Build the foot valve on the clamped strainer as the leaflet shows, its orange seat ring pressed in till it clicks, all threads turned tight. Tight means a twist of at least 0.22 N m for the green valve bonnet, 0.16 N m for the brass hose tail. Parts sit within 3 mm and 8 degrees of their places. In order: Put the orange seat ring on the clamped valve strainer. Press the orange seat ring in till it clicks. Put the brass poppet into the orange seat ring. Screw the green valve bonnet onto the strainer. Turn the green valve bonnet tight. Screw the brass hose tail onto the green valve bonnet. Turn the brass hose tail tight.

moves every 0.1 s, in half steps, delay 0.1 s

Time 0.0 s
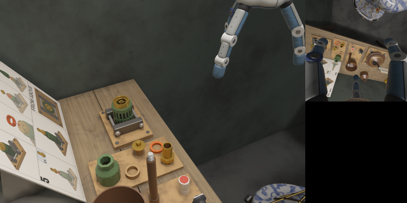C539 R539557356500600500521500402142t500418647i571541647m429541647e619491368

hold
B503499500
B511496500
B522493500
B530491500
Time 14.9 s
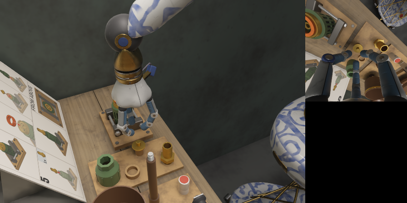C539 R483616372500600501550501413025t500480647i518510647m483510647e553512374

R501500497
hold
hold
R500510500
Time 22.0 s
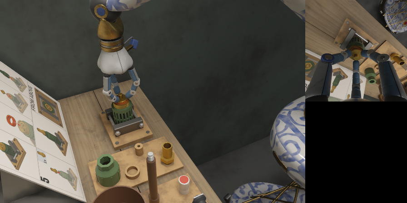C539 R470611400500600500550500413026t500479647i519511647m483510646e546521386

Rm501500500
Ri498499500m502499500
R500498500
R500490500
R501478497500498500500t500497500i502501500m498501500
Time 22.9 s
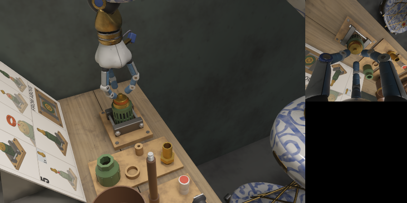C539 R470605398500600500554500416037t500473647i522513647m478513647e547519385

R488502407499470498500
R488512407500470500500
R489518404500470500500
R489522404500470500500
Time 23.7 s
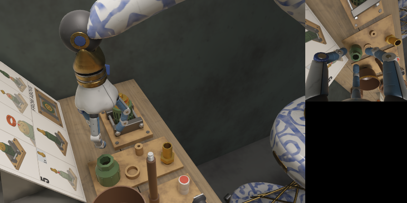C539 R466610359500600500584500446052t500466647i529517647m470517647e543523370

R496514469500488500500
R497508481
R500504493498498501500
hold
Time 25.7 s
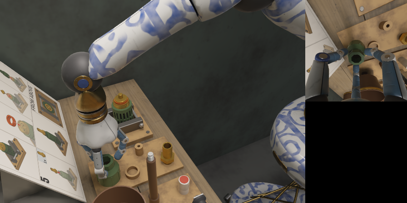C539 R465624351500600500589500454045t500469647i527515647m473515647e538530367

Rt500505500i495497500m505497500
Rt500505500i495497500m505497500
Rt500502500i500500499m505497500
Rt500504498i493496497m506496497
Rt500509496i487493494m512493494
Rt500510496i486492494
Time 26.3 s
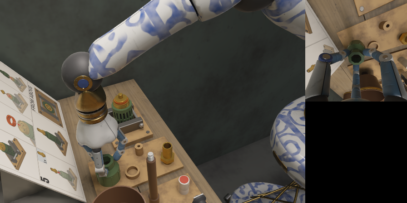C539 R465624351500600500589500454036t500474647i524513647m478513647e538530367

Ri487493495
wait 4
R500496500
hold
hold
hold
R500488500
R500476500
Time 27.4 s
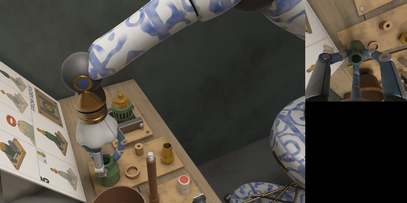C539 R465624351500600500589500454035t500475646i523513646m478512647e538530367

R500460500
R500446500m513493494
R501432502t500511496i485493494m514492493
R501424502t500512495i484492493m516491492
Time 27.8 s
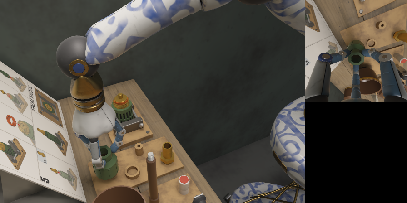C539 R465615351500600500589500454035t500475646i523513646m478512647e540527367

R501422502t500513495i483491492m517491492
R503424508
R506430537500498500500
R508440569500496500500
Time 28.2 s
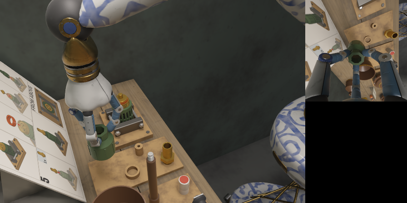C539 R465598353499600500589500455035t500475646i522513646m478512646e544522368

R511454589502496499500e517480532
R513468595501496497500e515484533
R512478598499496498500
R513486602500496500500
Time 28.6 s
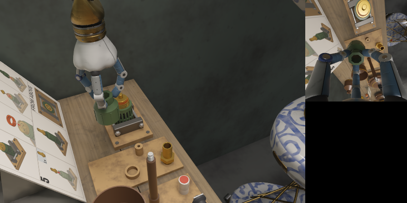C539 R467589373500600500591500458035t500475646i522513646m478512646e548517375

R513494595
R510500584502498499500
R508506569
R507510553500498500500
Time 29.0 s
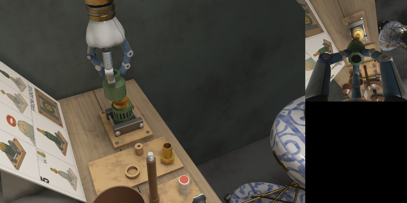C539 R469589393500600500591500460035t500475646i522513646m478512647e550516384

R504510536
R502506521
R501502509
hold
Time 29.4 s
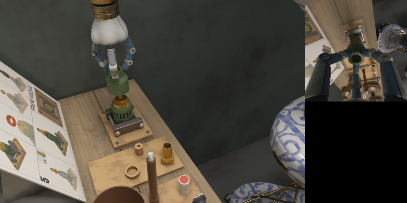C539 R470591400500600500592500460034t500475646i522513646m478512646e550517388

hold
hold
R500510500
R501524502
R503534501
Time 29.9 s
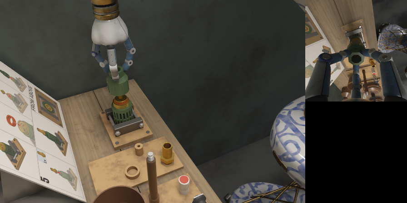C539 R470592400500600500592500460034t500475646i522513646m478512646e550517388

R503536501
R500530500
R500520500
R500514500
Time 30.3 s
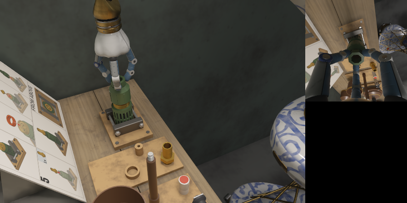C539 R470600400500600500592500460034t500475646i522513646m478512646e549518389

R501510502
R501506502
hold
hold
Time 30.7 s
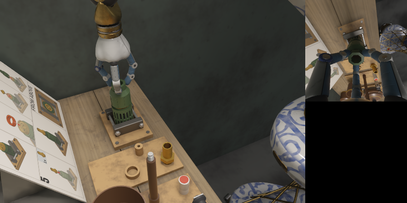C539 R470603400500600500592500460034t500475646i522513646m478512646e548519389

R500502500500544500500
R502502499500590500500
R502502499500606500500
R500502500500606500500t500512495i483493493
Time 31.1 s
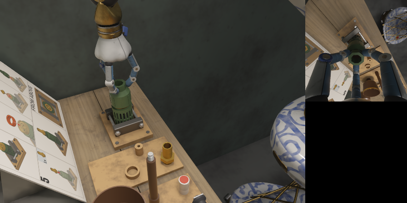C539 R470603400500600500566500425034t500475646i522512646m478513646e548519388

R500502500500604500500
R502502499500606500500
R502500499500606500500e493504471
R500500500500606500500
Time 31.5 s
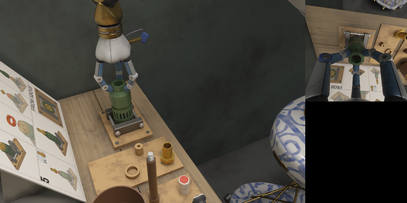C539 R470603400500600500491500400034t500475646i522513646m478513646e547519383

R500500500500606500500
R500500500500604500500
R500500500500604500500
R500500500500604500500
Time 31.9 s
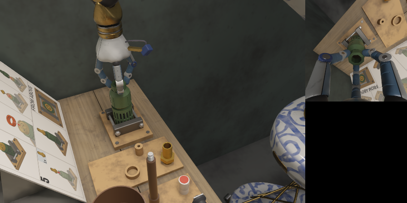C539 R470603400500600500421500438034t500475646i522513646m478513646e546520378

R500500500500606500500
R500500500500606500500
R500500500500604500500
R500500500500606500500
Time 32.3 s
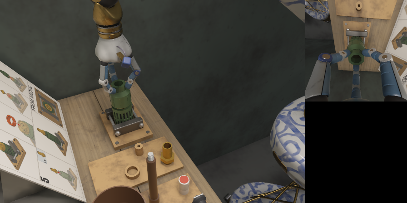C539 R470603400500600500401500515034t500475646i522513646m478513646e545521374

R500500500501606502500e491510472
R500500500501604502500
R500500500500606500500
R500500500500606500500
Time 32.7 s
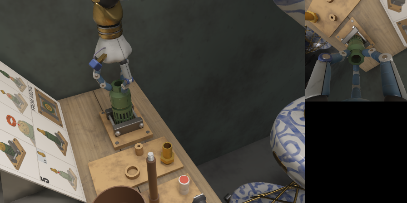C539 R470603400500600500443500582034t500475646i522513646m478513646e543523369

R500500500500606500500
R500500500500606500500
R500500500500604500500m517489491
R500500500500606500500
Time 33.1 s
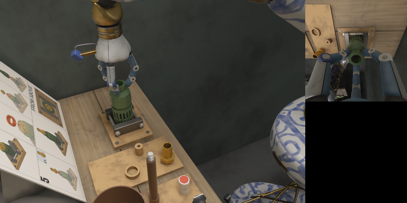C539 R470603400500600500521500598034t500475646i522513646m479513646e542525365

R500500500500606500500
R500500500500606500500e492518477
R500500500500606500500
R502500499502606499500
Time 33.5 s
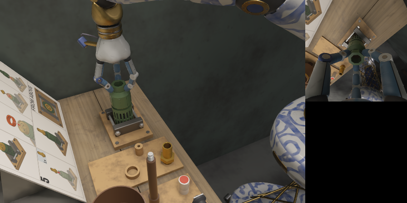C539 R470603400500600500586500552034t500475646i522513646m478513646e540529361

R502500499500604500500i482494493
R502498499501600502500
R500498500500576500500
R500498500500552500500
